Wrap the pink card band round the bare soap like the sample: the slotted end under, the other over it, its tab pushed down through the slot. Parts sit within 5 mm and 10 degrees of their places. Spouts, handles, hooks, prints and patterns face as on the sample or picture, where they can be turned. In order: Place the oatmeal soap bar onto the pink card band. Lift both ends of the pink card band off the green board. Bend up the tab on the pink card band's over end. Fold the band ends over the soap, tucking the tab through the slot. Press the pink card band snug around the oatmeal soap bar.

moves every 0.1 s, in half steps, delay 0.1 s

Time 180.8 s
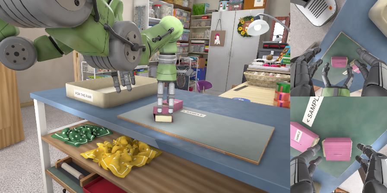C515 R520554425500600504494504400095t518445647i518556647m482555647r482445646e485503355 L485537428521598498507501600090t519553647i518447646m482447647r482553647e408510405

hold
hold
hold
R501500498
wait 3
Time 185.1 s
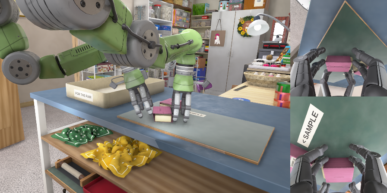C515 R534563425495600500494500400054t518465647i518535647m482536647r482463647e494501361 L503559427537593497506501600067t519542647i518458646m482456646r482547646e409521405

L509500498r500497500
L507498498
R496500499 L505498497m500502500
L502500499r500497500
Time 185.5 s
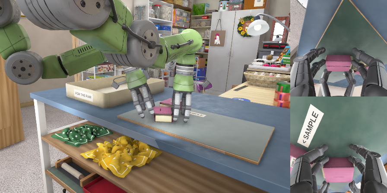C515 R534563425495600500494500400054t518465647i518535647m482535647r482464647e494501361 L505559427537593497506501600068t519542647i518458646m482456646r482544646e411521406

Rr500501500
Lm500503500r500496500
Lt500499499i500501500m500502500r500497500
L494500498t500495499i500507500m500507500r500493500
L488500499t500493500i500510500m500510500r500490500
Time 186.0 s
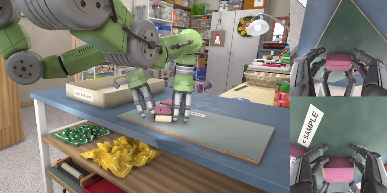C515 R534563425495600500494500400054t518465647i518535647m482535647r482465647e494501361 L505559427537593497506501600064t519540646i518460646m482456646r482544646e411521406

Rr500501500 L486502498t500495500
R497498497501500498500 L488504499t500503500i500496500m500501500r500499500
Rr500501500 L494504498m500498500
L502504499
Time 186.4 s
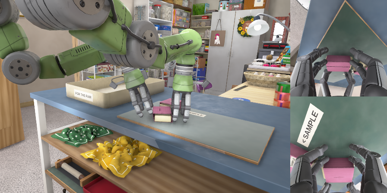C515 R534563425496600500494500400054t518465647i518535647m482535647r482465647e493502361 L503559427537593497506501600058t519538646i518464646m482461646r482540646e409521405

L509500498r500501500
L511500499
R498500499 L513500497
L513500497r500502501
